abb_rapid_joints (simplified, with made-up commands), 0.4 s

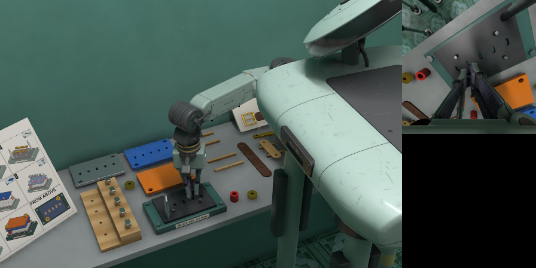R joints 15 96 -82 132 -79 93 -40, 444 270 830, 0 -1 -100, 39 92 -1, 6. Torso joints 593. Base. Camera -632 519 1774, 80 -21 -57, -29 -96 -5
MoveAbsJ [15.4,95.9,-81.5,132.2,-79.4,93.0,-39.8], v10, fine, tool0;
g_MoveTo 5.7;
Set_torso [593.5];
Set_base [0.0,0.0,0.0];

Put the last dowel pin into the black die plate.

MoveAbsJ [15.2,96.1,-81.5,131.9,-78.8,93.2,-39.9], v10, fine, tool0;
g_MoveTo 20.7;
